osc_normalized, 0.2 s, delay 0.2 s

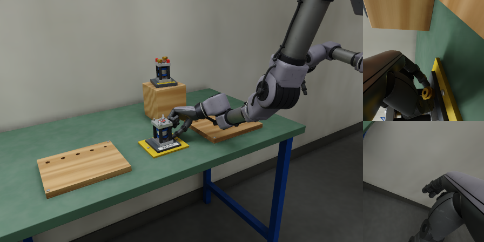R 612 -204 945, 4 -22 -97, 99 -12 7, 96, tips 15 -12 123, 26 105 124, 5 106 125, -16 106 122, -40 102 103. L 449 496 885, -21 74 -64, -91 -38 -14, 11, tips 15 -28 124, 22 -63 126, 5 -44 70, -11 -40 62, -27 -38 56. Base. Camera -519 720 1365, 88 -25 -40, -28 -96 -3

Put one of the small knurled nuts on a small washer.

[0.000, 0.000, 0.000, 0.000, 0.000, 0.000, -1.00, 0.000, 0.000, 0.000, 0.000, 0.000, 0.000, 0.000, 0.000, 0.000, 0.000, 0.000, 0.000, 0.000, 0.000, 0.000, 0.009, -0.028, 0.037, 0.000, 0.000, 0.000, 1.00, 0.000, 0.000, 0.000, 0.000, 0.000, 0.000, 0.000, 0.000, 0.000, -0.001, -0.008, -0.006, 0.000, 0.000, 0.000, 0.000, 0.000, 0.000]
